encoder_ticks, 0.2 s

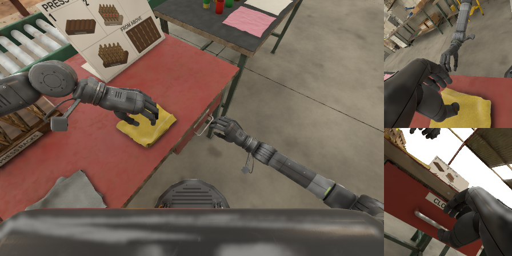R joints 9 47 -48 98 7 28 27, 397 -98 725, 48 66 -57, 34 46 82, 32, tips 15 24 125, 21 70 125, 4 70 125, -12 71 121, -28 73 109. L joints 81 72 -82 128 113 -50 -42, 333 151 905, 1 -17 -98, -5 98 -17, 39, tips 15 -20 124, 21 -74 125, 4 -74 125, -13 -74 122, -27 -76 109. Torso joints 239. Base. Head 0 57. Camera 103 0 1307, 46 0 -89, 0 -100 0
2154,2584,1507,3166,2133,2366,2351,32,15,24,125,21,70,125,4,70,125,-12,71,121,-28,73,109,2975,2863,1112,3503,3332,1481,1569,39,15,-20,124,21,-74,125,4,-74,125,-13,-74,122,-27,-76,109,239,0,0,2048,2049,2701

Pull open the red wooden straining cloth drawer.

2159,2577,1503,3158,2131,2367,2351,31,15,24,124,21,71,126,4,70,125,-12,70,121,-28,72,109,2975,2863,1112,3503,3332,1481,1568,39,15,-20,124,21,-74,125,4,-74,125,-13,-74,122,-27,-76,109,239,0,0,2048,2050,2700
